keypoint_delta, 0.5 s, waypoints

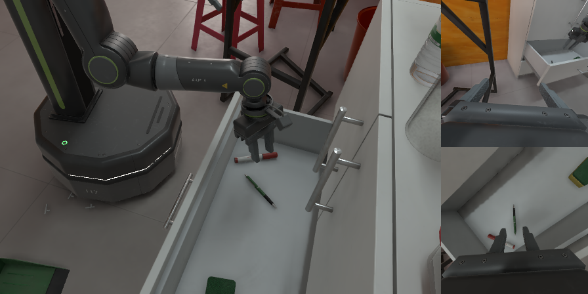R 131 614 504, 21 97 -12, -78 9 -62, 35. L 57 524 1078, 65 47 -60, -66 -4 -75, 110. Camera 800, 4 76 64, 100 -5 0

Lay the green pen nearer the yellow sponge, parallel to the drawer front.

R537506508470510501466500505 L500500500500500500500499500
